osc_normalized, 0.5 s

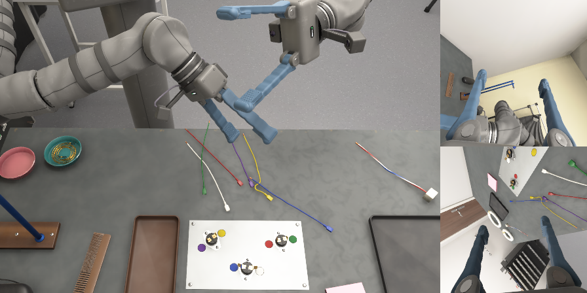R 535 156 187, 53 52 -67, -64 -27 -72, 124. L 565 111 420, 41 -90 13, -42 -7 90, 124. Camera 950 -39 805, -54 17 -82, 30 95 0

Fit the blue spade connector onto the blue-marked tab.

[0.000, 0.000, 0.000, 0.000, 0.000, 0.000, -1.00, 0.674, 0.525, -0.820, -0.215, 0.828, 0.674, -1.00]
